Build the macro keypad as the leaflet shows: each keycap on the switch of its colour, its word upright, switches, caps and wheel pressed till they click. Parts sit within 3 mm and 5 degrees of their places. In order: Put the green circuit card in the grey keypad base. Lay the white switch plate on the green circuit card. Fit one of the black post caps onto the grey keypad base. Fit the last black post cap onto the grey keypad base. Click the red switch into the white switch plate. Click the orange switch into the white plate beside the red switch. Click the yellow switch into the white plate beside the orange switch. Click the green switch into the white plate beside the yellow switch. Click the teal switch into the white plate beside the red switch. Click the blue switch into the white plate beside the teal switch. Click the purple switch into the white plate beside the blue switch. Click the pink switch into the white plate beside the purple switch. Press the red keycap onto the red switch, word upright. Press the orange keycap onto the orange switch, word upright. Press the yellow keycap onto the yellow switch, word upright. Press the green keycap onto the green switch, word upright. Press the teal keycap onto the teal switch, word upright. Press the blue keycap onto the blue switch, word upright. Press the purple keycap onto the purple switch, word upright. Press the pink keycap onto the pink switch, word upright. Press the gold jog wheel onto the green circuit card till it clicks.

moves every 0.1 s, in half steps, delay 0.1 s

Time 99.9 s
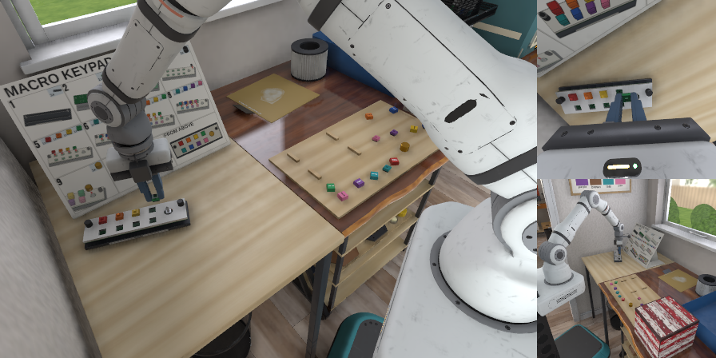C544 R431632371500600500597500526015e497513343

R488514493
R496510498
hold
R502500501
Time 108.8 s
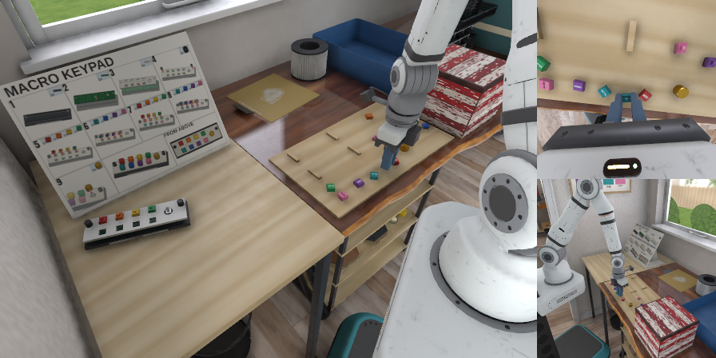C544 R564636400500600500565500576015e566488368

R421464478500510500500
R401482473500510500500
R391496470499510502500
R387498468499512502500
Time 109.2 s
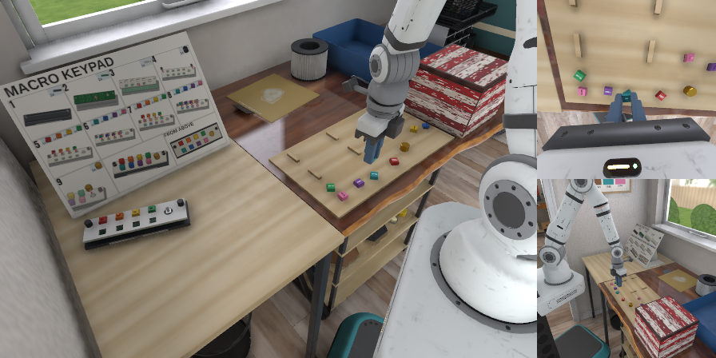C544 R547630395501600501570499571015e556484360

R389500469499512502500
R388500471499512502500
R387502468498512504500
R387500468498512504500
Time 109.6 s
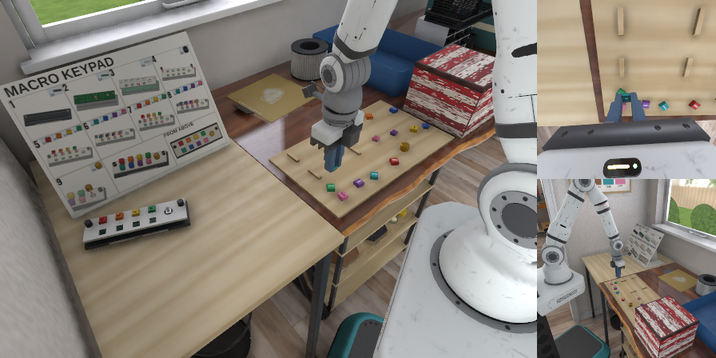C544 R524630389501600500576499565015e543486356

R389500469499512502500
R389500469499512502500
R389502469499512502500
R389500469499512502500
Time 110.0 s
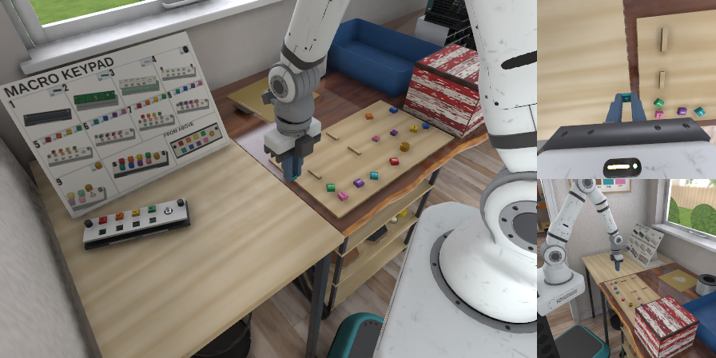C544 R501630382501600500582499558015e531488351

R389500469499512502500
R387500468499512502500
R389500469499512502500
R388500471499512502500
